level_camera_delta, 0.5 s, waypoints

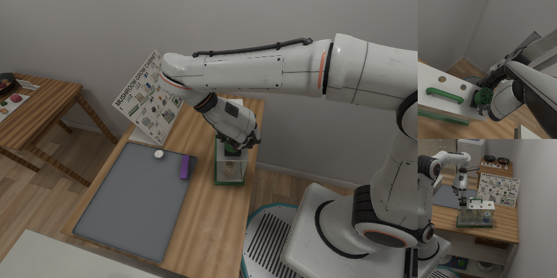R 64 514 348, 1 100 2, 98 0 -21, 47, tips 22 30 176, 35 97 178, 9 99 177, -14 61 80, -31 59 72. Base. Camera 791, -3 82 57, 100 4 0

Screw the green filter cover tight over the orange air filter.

R500502497500601500486t502525495i498488497m500488496r500500500l501500500
